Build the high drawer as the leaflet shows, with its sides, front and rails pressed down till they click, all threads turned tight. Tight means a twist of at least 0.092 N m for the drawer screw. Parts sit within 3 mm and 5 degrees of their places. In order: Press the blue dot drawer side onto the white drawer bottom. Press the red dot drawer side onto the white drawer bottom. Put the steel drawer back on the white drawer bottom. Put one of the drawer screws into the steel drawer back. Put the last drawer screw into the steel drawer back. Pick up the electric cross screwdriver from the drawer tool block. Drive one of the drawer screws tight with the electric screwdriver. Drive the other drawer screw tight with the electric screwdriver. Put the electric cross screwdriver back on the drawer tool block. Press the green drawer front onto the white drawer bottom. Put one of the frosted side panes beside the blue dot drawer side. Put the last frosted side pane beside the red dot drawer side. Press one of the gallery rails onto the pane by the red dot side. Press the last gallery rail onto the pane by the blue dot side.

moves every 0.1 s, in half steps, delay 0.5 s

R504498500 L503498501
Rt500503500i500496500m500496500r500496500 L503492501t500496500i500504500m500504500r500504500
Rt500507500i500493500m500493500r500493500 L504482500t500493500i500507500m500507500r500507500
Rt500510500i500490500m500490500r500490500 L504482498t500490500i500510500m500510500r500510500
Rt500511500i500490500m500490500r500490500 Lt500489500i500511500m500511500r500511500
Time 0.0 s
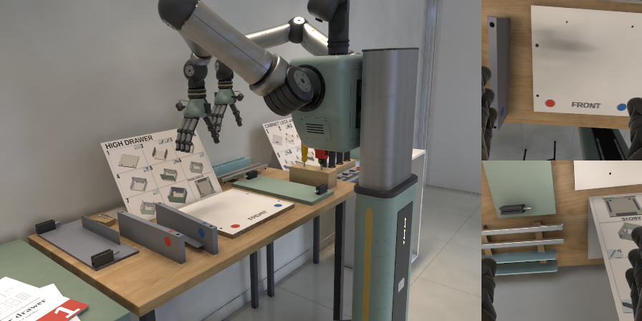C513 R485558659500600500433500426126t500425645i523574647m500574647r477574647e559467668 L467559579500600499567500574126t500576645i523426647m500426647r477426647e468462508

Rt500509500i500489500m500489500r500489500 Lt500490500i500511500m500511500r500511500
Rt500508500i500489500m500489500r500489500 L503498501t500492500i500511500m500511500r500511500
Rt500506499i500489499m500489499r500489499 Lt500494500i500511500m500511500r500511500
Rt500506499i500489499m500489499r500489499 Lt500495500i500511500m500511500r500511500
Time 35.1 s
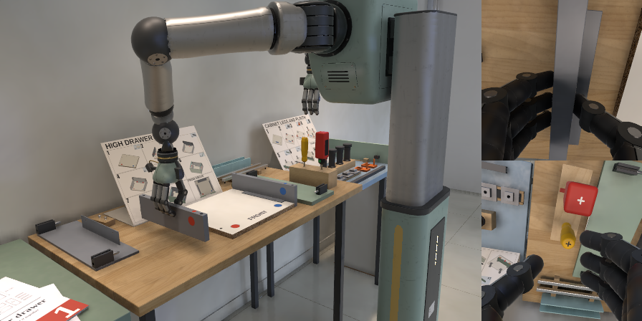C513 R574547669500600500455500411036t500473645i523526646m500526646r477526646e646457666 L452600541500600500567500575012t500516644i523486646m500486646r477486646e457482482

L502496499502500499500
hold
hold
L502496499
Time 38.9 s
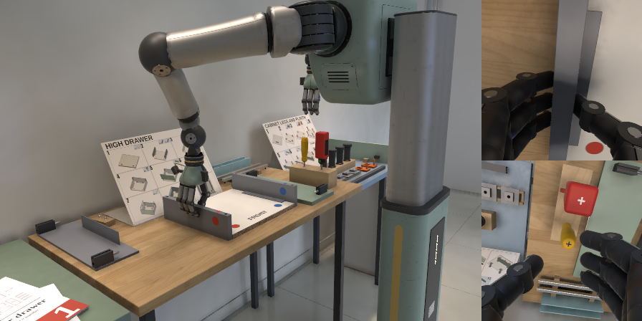C513 R575547669500600500455500411036t500473645i523526646m500526646r477526646e646457666 L464607553497600499566503575012t500516644i523486646m500486646r477486646e456488497

hold
L500500500
hold
hold
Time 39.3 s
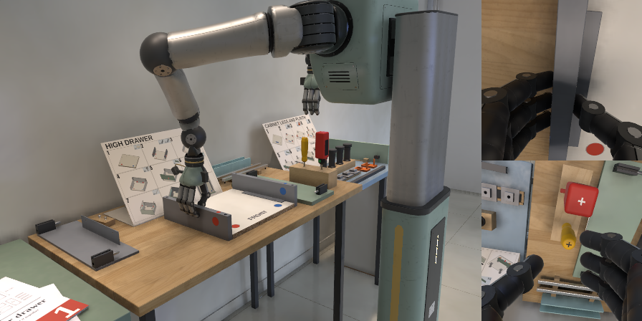C513 R575547669499600500455500411036t500473645i523526646m500526646r477526646e645457666 L464608553497600499566503575011t500516644i523486646m500486646r477486646e456489497

hold
L502496499
hold
hold
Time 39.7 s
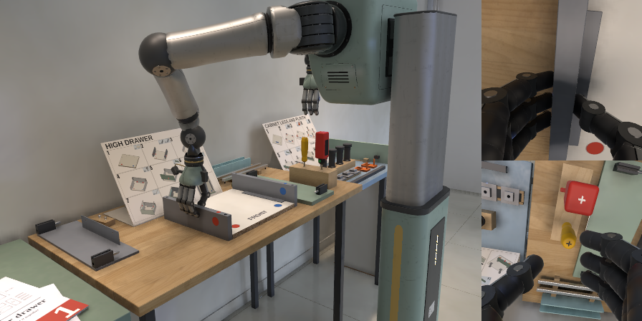C513 R574547669500600500455500411036t500473645i523526646m500526646r477526646e646457666 L464608553497600498566503575012t500516644i523486646m500486646r477486646e456489497

hold
hold
hold
hold
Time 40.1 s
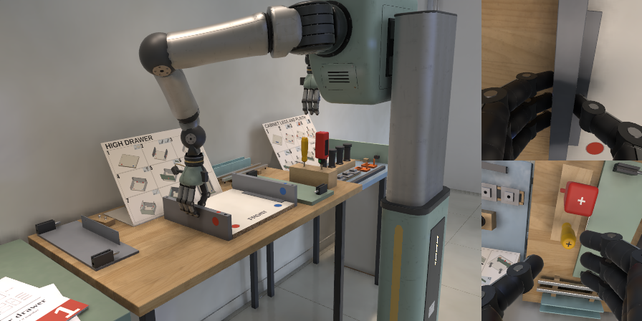C513 R574547669500600500455500411036t500473645i523526646m500526646r477526646e646457666 L464608553497600498566503575012t500516644i523486646m500486646r477486646e456488497

hold
L502498499t500476488i500513495m500513495r500513495
L502500499t500489496i500506498m500506498r500506498
Lt500501500i500500501m500500501r500500501
L502502499i500499500m500499500r500499500
Lt500501500
Li500499499m500499499r500499499
Lt500502499i500499499m500499499r500499499
L501500497t500506500i500493500m500493500r500494500
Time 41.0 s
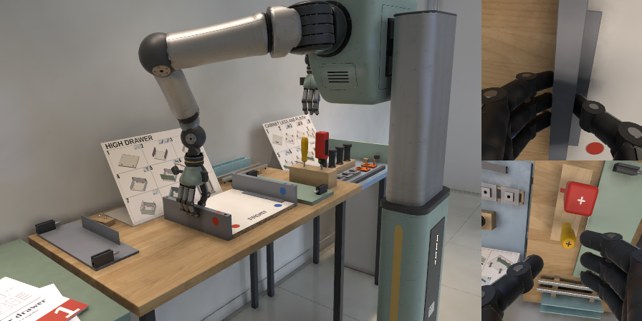C513 R574547669500600500455500411036t500473645i523526646m500526646r477526646e646457666 L464607553497600499566503575014t500517644i523485647m500485647r477485647e456488497

Lt500511500i500489500m500489500r500490500
Lt500509501i500491500m500491500r500491500
Lt500505501i500495500m500496500r500495500
Li500499500
hold
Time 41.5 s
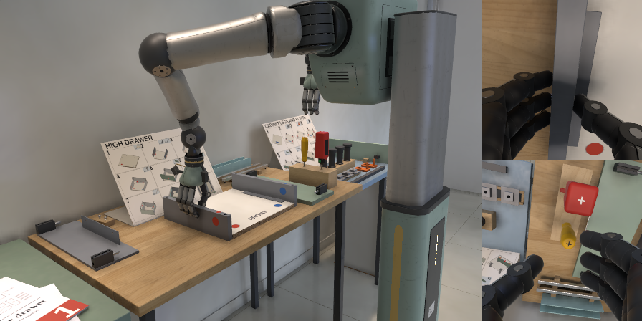C513 R574547669500600500455500411036t500473645i523526646m500526646r477526646e646457666 L464608553497600499566503575017t500518644i523483646m500483646r477483646e456489497

hold
hold
hold
hold
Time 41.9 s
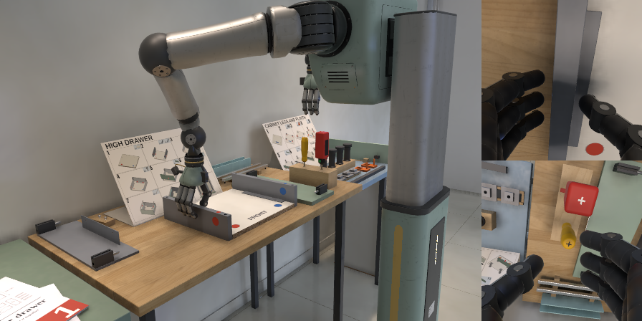C513 R574547669500600500455500411036t500473645i523526646m500526646r477526646e646457666 L464608553497600499566503575034t500527645i523475647m500475647r477475646e456489497

hold
L502444499
L500392491500498500500
L494390457500480500500
L487412418499462498500
L483428394501452497500
L478430385501448497500
L480434384501448497500
L482432383501446497500
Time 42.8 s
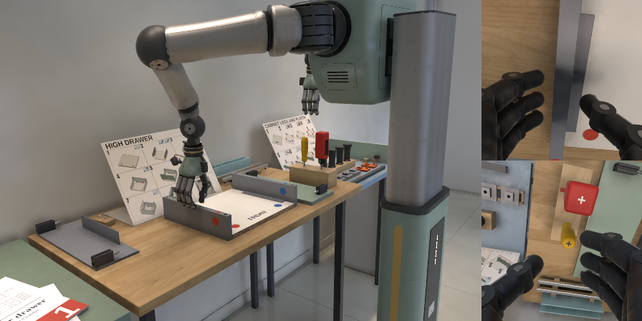C513 R574547669500600500455500411036t500473645i523526646m500526646r477526646e646457666 L463594552497600499564503577034t500527645i523475647m500475647r477475646e456480488

L483434389499446498500
L484438393499448498500
L492462433499470498500
L497486475499490498500
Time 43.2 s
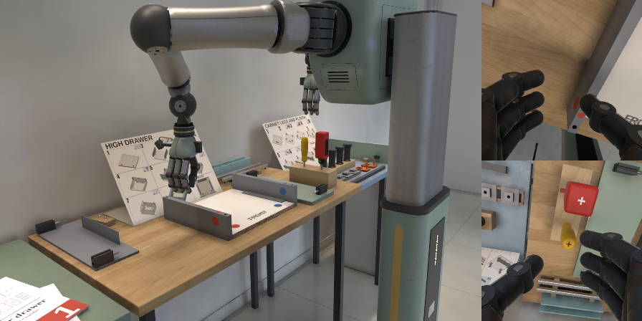C513 R574547668500600500455500411036t500473645i523526646m500526646r477526646e646457666 L459578530499600499533501594034t500527645i523475647m500475647r477475646e464476459

hold
L500500504498500501500
L503500501
hold
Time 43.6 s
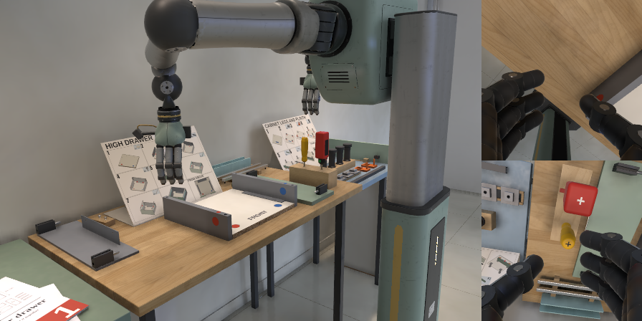C513 R574547668500600500455500411036t500473645i523526646m500526646r477526646e645457666 L455564507500600500495500600034t500527645i523475647m500475647r477475646e477477439

hold
hold
B502502503
B508507512
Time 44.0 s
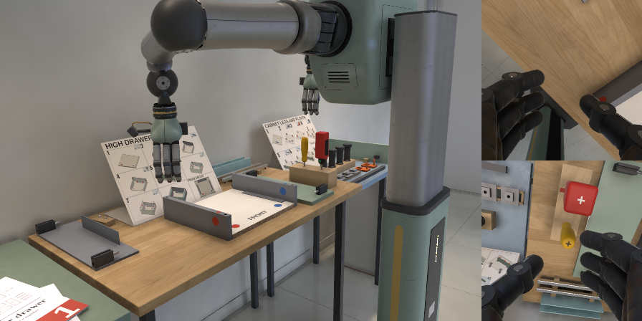C513 R574547669500600500455500411036t500473645i523526646m500526646r477526646e645457666 L455564507500600500494500600034t500527645i523475647m500475647r477475646e477477440

B516513525
B524521538
B532528549
B538533559
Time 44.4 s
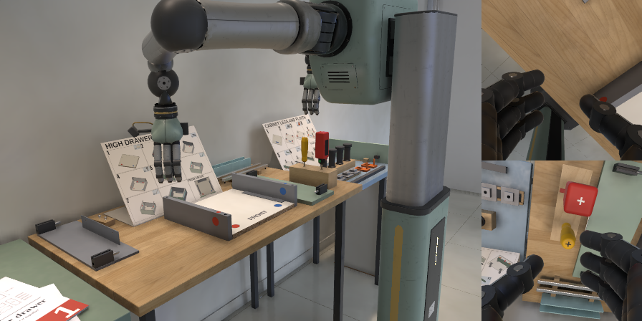C513 R574547668500600500455500411036t500473645i523526646m500526646r477526646e645457666 L455564506500600500494500600034t500527645i523475647m500475647r477475646e477477439

B541537566
B545542573
B546543575
L503498495 B546544576
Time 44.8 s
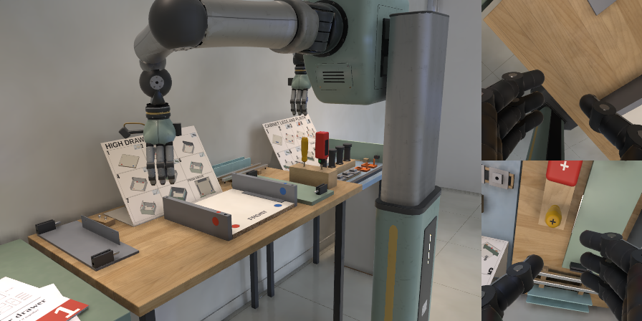C513 R552547667499600500463499407036t500473645i523526646m500526646r477526646e616457671 L448563494500600499485501599034t500527645i523475647m500475647r477475646e474477427

B544542573
B542538568
B537533560
B532528551
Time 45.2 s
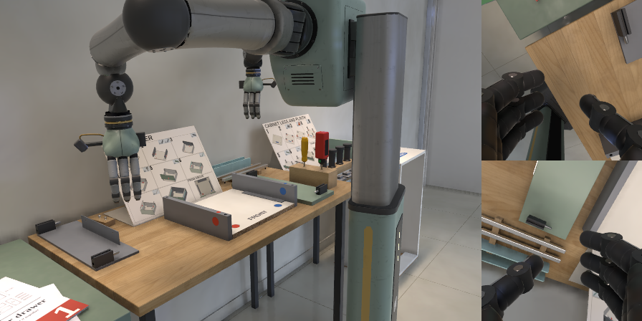C513 R499547654500600499483499401036t500473645i523526646m500526646r477526646e560457671 L432564463500600499465501594034t500527645i523475647m500475647r477475646e473477402

B525522540
B517515527
B509508514
hold
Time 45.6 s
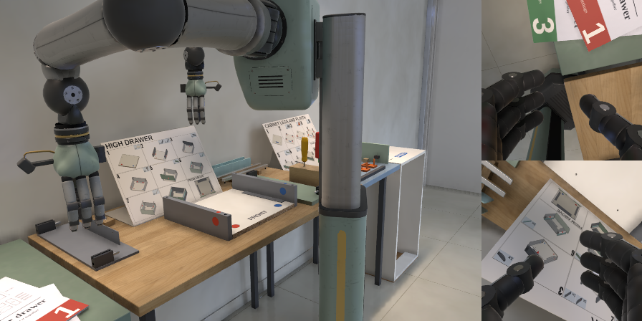C513 R449547627500600500505500400036t500473645i523526646m500526646r477526646e508457659 L424565427501600500446500584034t500527645i523475647m500475647r477475646e478477378

hold
hold
hold
hold
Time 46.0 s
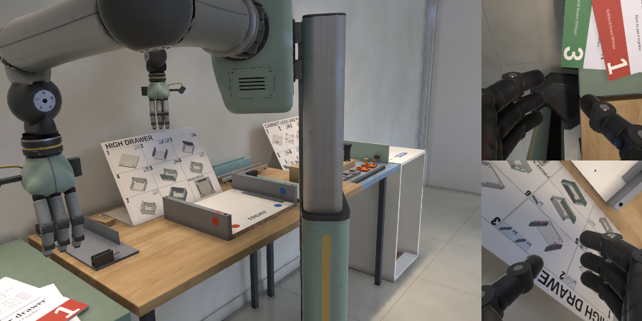C513 R426547611500600500515500401036t500473645i523526646m500526646r477526646e486457651 L423564409501600500437500578034t500527645i523475647m500475647r477475646e481477368

hold
hold
hold
hold
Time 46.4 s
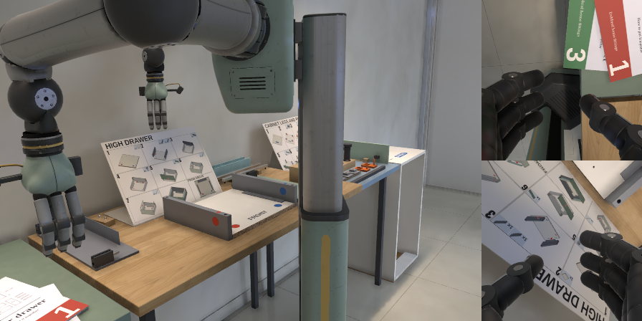C513 R427547612500600499515500401036t500473645i523526646m500526646r477526646e486457651 L424564410500600500437500578034t500527645i523475647m500475647r477475646e480477368

R501502494500498500500
R493522452500492500500
R486542406500484500500
R482552382500480500500
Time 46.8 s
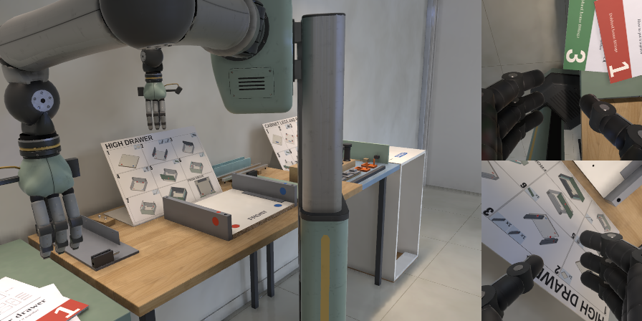C513 R426547611500600500515500401036t500473645i523526646m500526646r477526646e485457651 L423564409501600500437501578034t500527645i523475647m500475647r477475646e480477368

R483552380500480500500e395492434
R484552383500480500500
R484552383498480502500
R484552383498480502500
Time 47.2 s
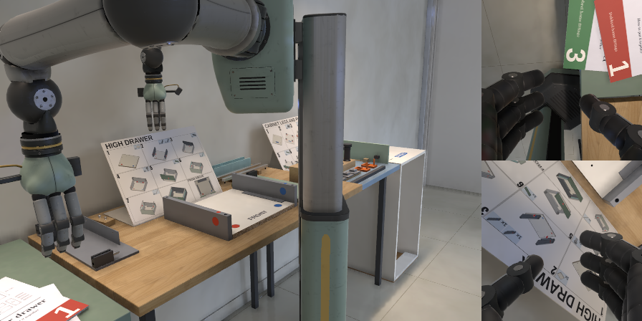C513 R425550604500600500520500402036t500473645i523526646m500526646r477526646e476456647 L424564410500600500437501578034t500527645i523475647m500475647r477475646e480477368

R484552385498480502500e411524401
R482552384498480502500
R484552387500480500500
R484552387500480500500
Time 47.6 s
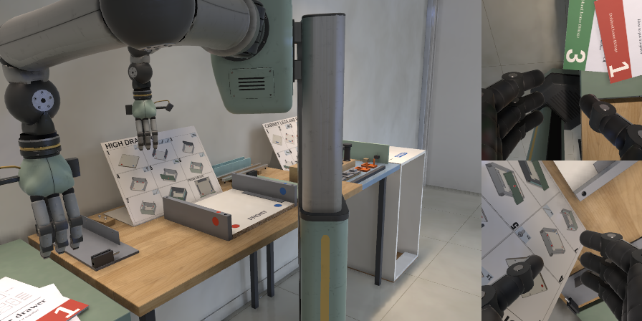C513 R420562578501600501534501406036t500473645i523526646m500526646r477526646e453456631 L423564409500600500437501578034t500527645i523475647m500475647r477475646e480477368

R484552387498480502500
R483550389498480502500e463542389
R483550389500480502500e471538378
R484552385500480502500
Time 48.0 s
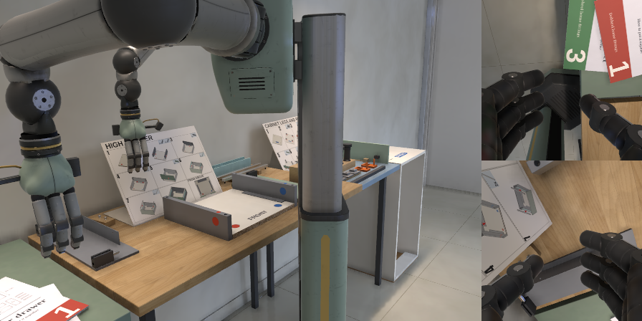C513 R416574552500600500548500412036t500473645i523526646m500526646r477526646e435463608 L423564409500600500437500578034t500527645i523475647m500475647r477475646e480477368

R484552387500482502500
R484550395500482500500
R486542406498482502500
R492526439498488502500
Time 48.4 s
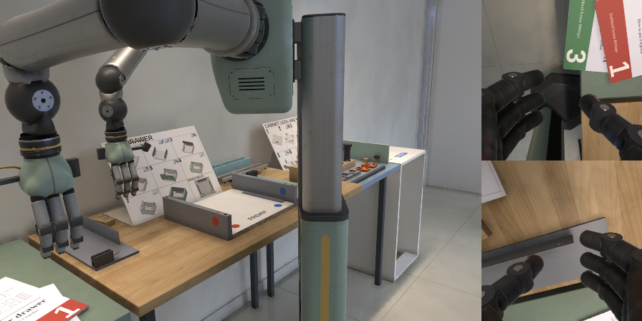C513 R412585527501600500561500421036t500473645i523526646m500526646r477526646e426472583 L423564409500600500437500578034t500527645i523475647m500475647r477475646e480477368

R498512471
R499502494
hold
hold
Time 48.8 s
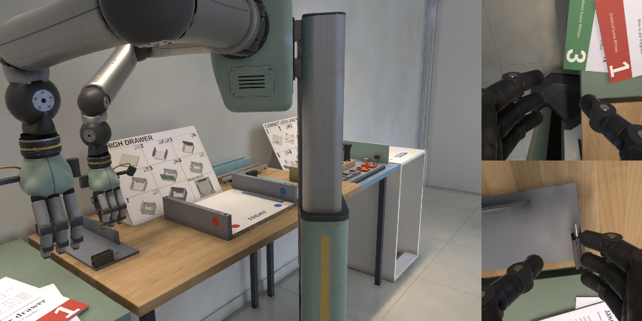C513 R408597502501600501572500430036t500473645i523526646m500526646r477526646e426483558 L423564409500600500437500578034t500527645i523475647m500475647r477475646e480476368

hold
R502528502e503532494
R502554502e508556491
R502558502500498500500e512558490
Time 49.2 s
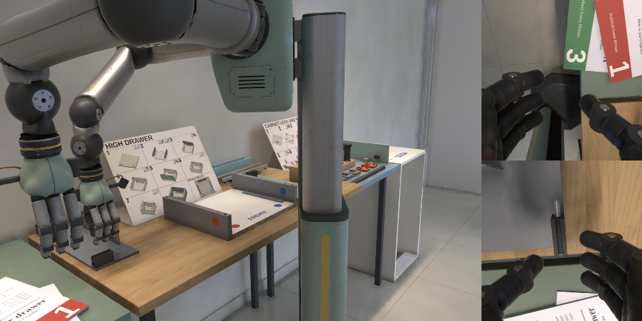C513 R407600496500600500574500433036t500473645i523526646m500526646r477526646e427485554 L423564409500600500437500578034t500527645i523475647m500475647r477475646e480476368

R499546504e512550492
R504544503e513546488
R504536503e512540490
R502520500500500502500
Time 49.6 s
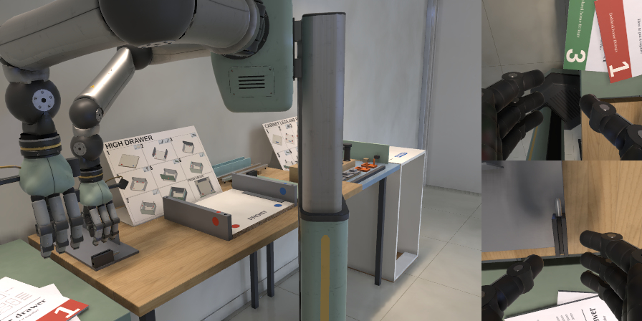C513 R407604496500600500574500433036t500473645i523526646m500526646r477526646e428491554 L424564409500600500437500578034t500527645i523475647m500475647r477475646e480478368

R502506502
hold
hold
hold
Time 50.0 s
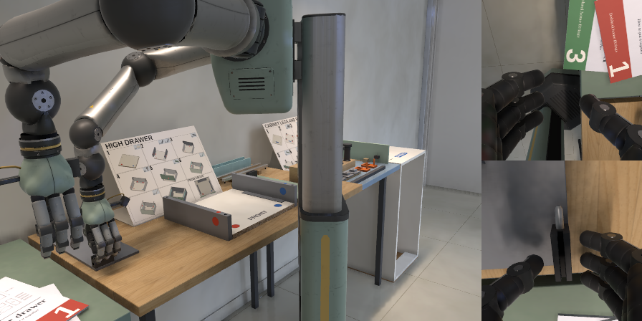C513 R406615496501600500575500434036t500473645i523526646m500526646r477526646e430500552 L423564409500600500437500578034t500527645i523475647m500475647r477475646e480477368

hold
Rt500504500i500497500m500497500r500497500
Rt500505500i500496500m500496500r500496500
Rt500505500i500496500m500496500r500496500
Rt500505500i500496500m500496500r500496500
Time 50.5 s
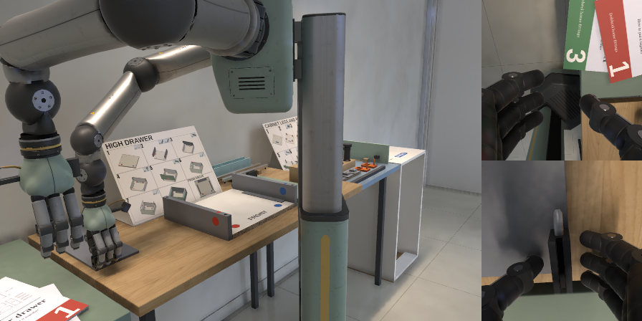C513 R406617496500600500575500434036t500473645i523526646m500526646r477526646e431501552 L423564409500600500437500578034t500527645i523475647m500475647r477475646e480477368

Rt500505500i500496500m500496500r500496500
Rt500505500i500496500m500496500r500496500
Rt500505500i500496500m500496500r500496500
Rt500505500i500496500m500496500r500496500
Rt500505500i500496500m500496500r500496500
Rt500500499i500496500m500496500r500496500
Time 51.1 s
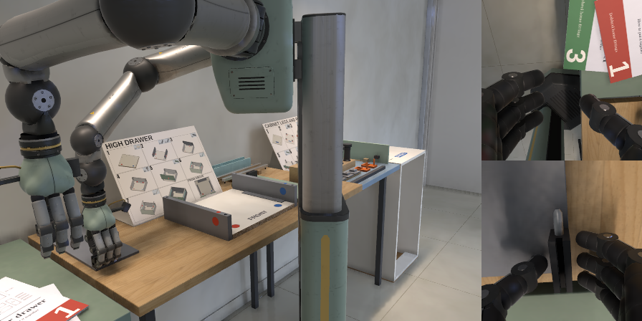C513 R406617496500600500575500434026t500478645i523522646m500522646r477522646e431501552 L423564409500600500437500578034t500527645i523475647m500475647r477475646e480477368

Rt500499500i500499500m500496500r500496500
Rt500507497i500498499m500498499r500498499
Rt500518492i500493497m500494497r500494497
Rt500527486i500488495m500489495r500489495
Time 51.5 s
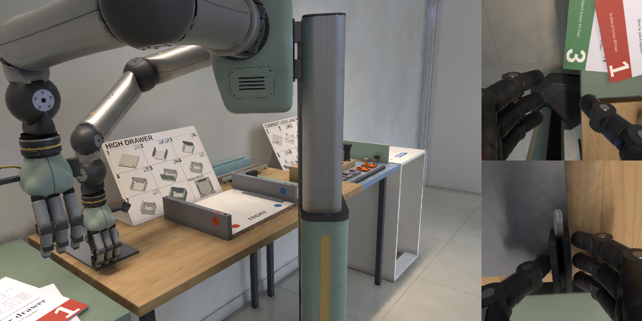C513 R406617496500600500575500434017t500483645i523517646m500517646r477517646e431501552 L423564409500600500437500578034t500527645i523475647m500475647r477475646e480477368

Rt500528486i500487495m500487495r500487495
Rt500526486
Ri500486495
Rt500525487m500486495
Rr500486495
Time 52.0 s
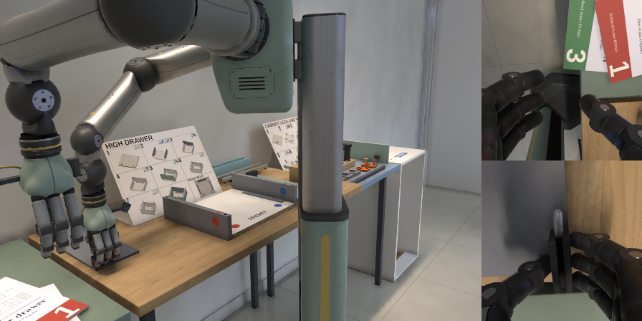C513 R406617496500600500575500434013t500485644i523515646m500515646r477515646e431501552 L423564409500600500437500578034t500527645i523475647m500475647r477475646e480477368

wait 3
R502496502
hold
hold
R503490505495500505500
R505482507490502510500
R506478509487502514500
R508476510482500517500
R510472512478500518500
R513468515478500520500
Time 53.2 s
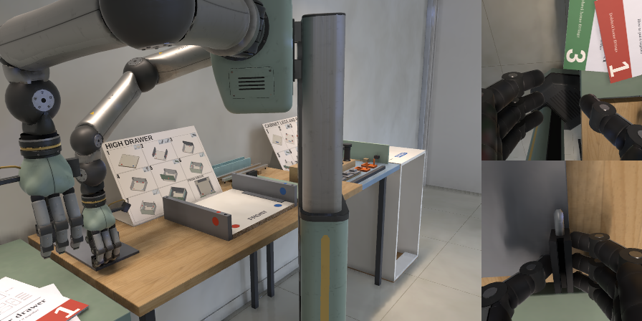C513 R406617496500600499575500434012t500485644i523515646m500515646r477515646e430501554 L423564409500600500437500578034t500527645i523475647m500475647r477475646e480477368

R513470515477500522500
R515474515477500522500
R517474516475500522500
R517474518475500522500
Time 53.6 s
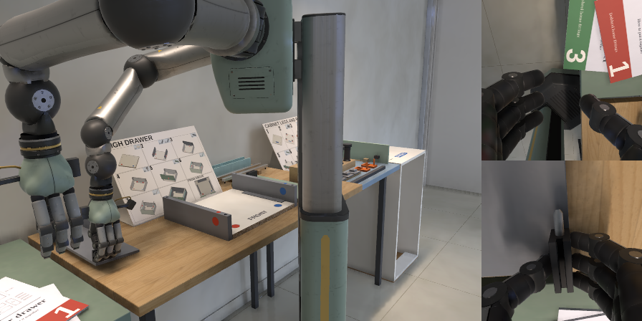C513 R407612498489599488574500433012t500485644i523515646m500515646r477515646e428498569 L423564409500600500437500578034t500527645i523475647m500475647r477475646e480477368

R518478520476500520500
R520480520476500520500
R520480520475500522500
R520480520475500522500e543538574
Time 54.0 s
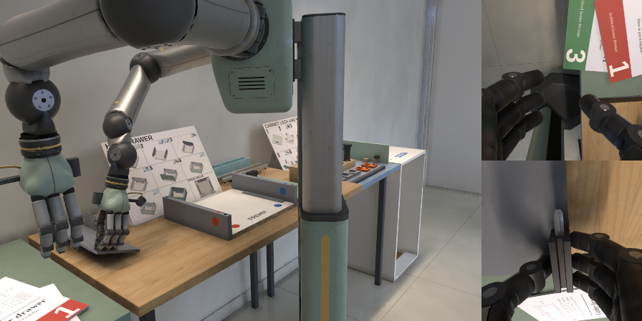C513 R410606500474592472574501433012t500485644i523515646m500515646r477515646e429497586 L423564409500600500437500578034t500527645i523475647m500475647r477475646e480477368

R520484520475500522500e553554572
R520486522477500522500e559558565
R517488520480500518500e550546547
R511490516485502513500e539534532
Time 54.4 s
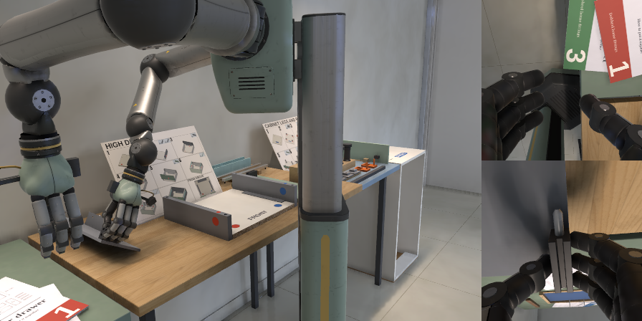C513 R413602504461581456574500433012t500485644i523515646m500515646r477515646e435500602 L423564409500600500437500578034t500527645i523475647m500475647r477475646e480477368

R506492509490502510500e529528520
R505496505493500507500e524524515
R503496505
hold
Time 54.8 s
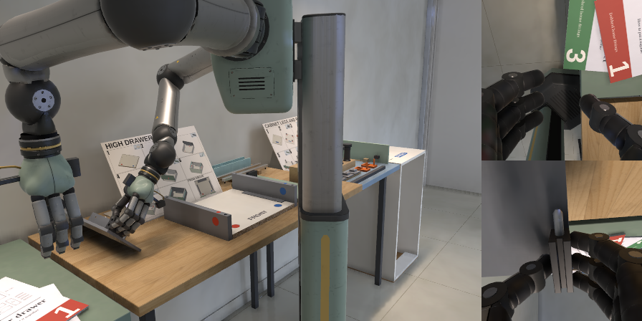C513 R417599508450566444575500433012t500485644i523515646m500515646r477515646e446510616 L423564409500600500437500578034t500527645i523475647m500475647r477475646e480477368

R504498503500500502500
hold
hold
L480504549495480493500
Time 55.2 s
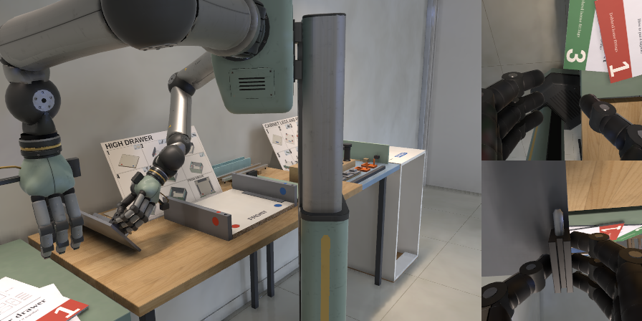C513 R418598509446559440574500433012t500485644i523515646m500515646r477515646e451514619 L423564409500600500437500578034t500527645i523475647m500475647r477475646e480478368

L458512598492460488500e358466549
L446516620491452486500e334450579
L446516618491452484500e344442600
L451512613491452486500e364460610
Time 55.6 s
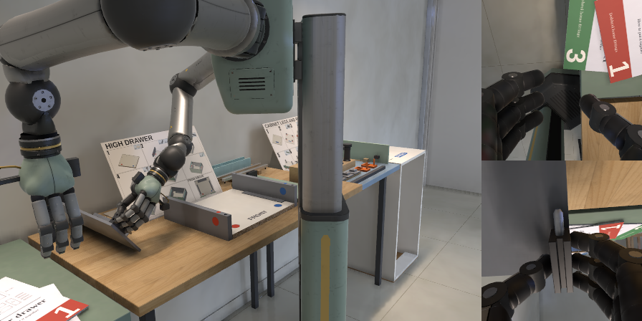C513 R418598510446559440575500433012t500485644i523515646m500515646r477515646e451515620 L423564409500600500437500578034t500527645i523475647m500475647r477475646e480477368

L456512612491452486500e384474614
Rt500524488m500486494r500486494 L456514610495452485500e402492615
L450514608497452483500e416510614
L450514608499452484500e432526605
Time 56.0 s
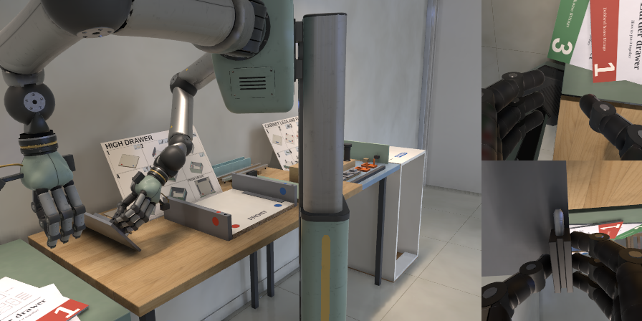C513 R418598510446559440575500433012t500485644i523515646m500515646r477515646e451515619 L415567428510599495419511557034t500527645i523475647m500475647r477475646e448468384

L452516611501452484500e445538601
L452516611501452484500e454528609
L452514609501452484500e462530611
L450512606503454484500e469538606
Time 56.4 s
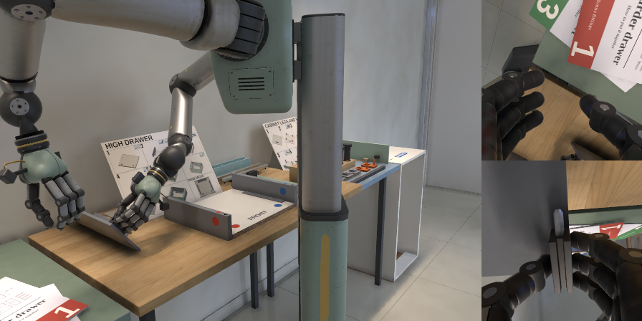C513 R418598510446559440574500433012t500485644i523515646m500515646r477515646e451514619 L404571452524597495406524523034t500527645i523475647m500475647r477475646e426466409

L452516607507454485500e479550604
L453514603509454485500
L453514603509452485500
L453518603509452487500
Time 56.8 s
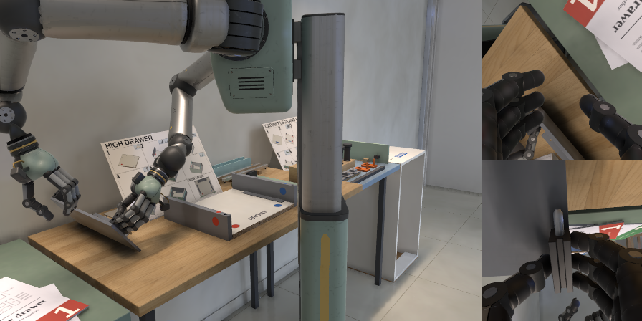C513 R418598510446559440575500433012t500485644i523515646m500515646r477515646e451515619 L393574477536593505408537489034t500527645i523475647m500475647r477475646e416472432

L455520603509454487500
R502496500 L474528591508464491500
L492534572507474495500
L498528540504484499500
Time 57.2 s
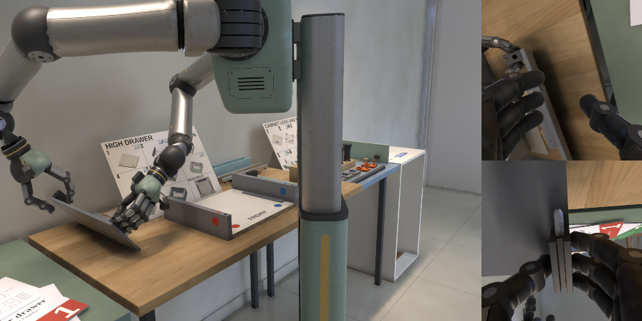C513 R418598510446559440574500433012t500485644i523515646m500515646r477515646e451515619 L382578501543587523422549460034t500527645i523475647m500475647r477475646e414483455

L501514516502492500500
hold
hold
hold
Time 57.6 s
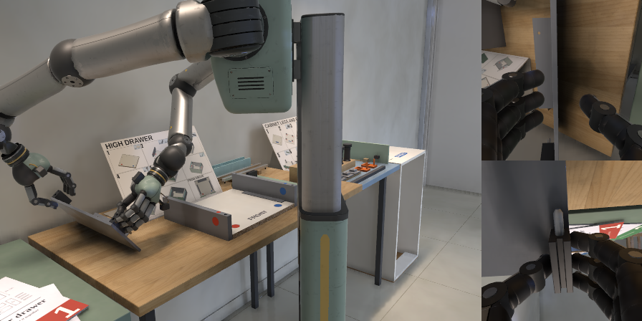C513 R418598510446559440575500433012t500485644i523515646m500515646r477515646e451515619 L375584523541582540442558442034t500527645i523475647m500475647r477475646e418495476

hold
hold
hold
L507498495
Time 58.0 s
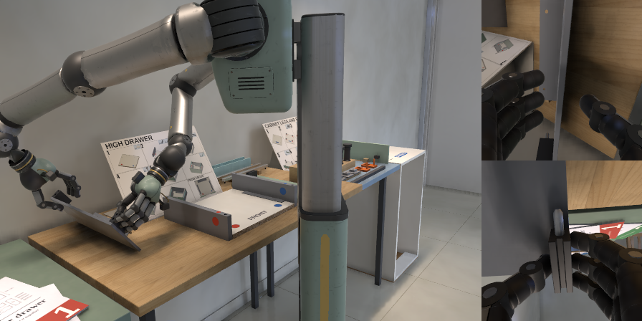C513 R418598510446559440574500433012t500485644i523515646m500515646r477515646e451515619 L374587527540581544446559440034t500527645i523475647m500475647r477475646e419498478

L509498494
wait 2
L515516509500502498500
L525536519
L528540522500502498500
